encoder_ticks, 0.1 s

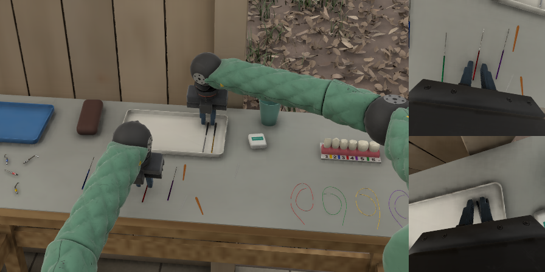R joints 79 50 -80 61 -111 82 69, 980 -623 18, 14 -21 -97, -84 -54 0, 16. L joints 78 1 -80 66 -108 70 6, 912 -291 36, 22 -34 -92, -84 -54 0, 18. Torso joints 572. Camera 27 538 1069, 51 -62 -59, -77 -64 0
2946,2614,1140,2741,786,2979,2835,16,2938,2058,1133,2798,822,2840,2122,18,572

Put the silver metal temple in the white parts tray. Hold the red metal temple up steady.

2946,2614,1140,2742,786,2978,2836,21,2938,2058,1133,2798,822,2840,2122,18,572
